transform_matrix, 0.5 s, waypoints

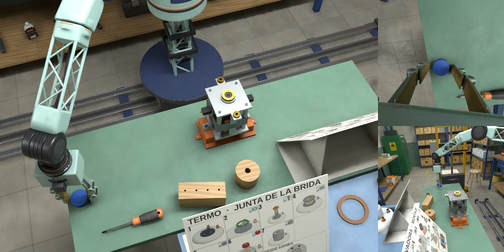R 912 -603 32, 0 0 -100, 26 97 0, 78. Base. Camera 1534 -377 1286, -52 14 -85, 30 95 -3
matrix: -0.966 0.257 0.000 0.912 0.257 0.966 0.000 -0.603 0.000 0.000 -1.000 0.032; gripper: 0.078
base: 0.000 0.000 0.000

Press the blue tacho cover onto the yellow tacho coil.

matrix: -0.966 0.257 -0.003 0.912 0.257 0.966 -0.003 -0.603 0.002 -0.004 -1.000 0.032; gripper: 0.046
base: 0.000 0.001 0.000
